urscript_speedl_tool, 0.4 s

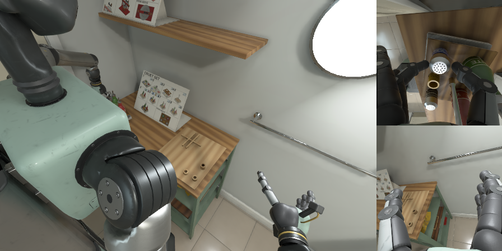R 313 498 263, 32 21 92, 89 25 -37, 126, tips 0 -75 145, 23 74 147, 0 74 147, -23 74 147. L -577 751 1012, -2 100 -1, 71 3 70, 38, tips 0 31 144, 23 -89 140, 0 -25 145, -23 -79 145. Base. Camera 851, 3 68 73, 100 -4 0

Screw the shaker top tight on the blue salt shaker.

speedl(in_tool([0.000, 0.000, 0.000, 0.00, 0.00, 0.00]), a=5) # right
rq_move(0) # right
set_thumb([0.000, 0.000, 0.000]) # right
set_index([0.000, 0.000, 0.000]) # right
set_middle([0.000, 0.000, 0.000]) # right
set_ring([0.000, 0.000, 0.000]) # right
speedl(in_tool([-0.009, -0.011, -0.064, 0.00, 0.00, -0.09]), a=5) # left
rq_move(223) # left
set_thumb([0.000, -0.034, 0.000]) # left
set_index([0.000, -0.027, -0.023]) # left
set_middle([0.000, 0.033, 0.000]) # left
set_ring([0.000, -0.045, -0.032]) # left
set_base([0.000, 0.000, 0.000])
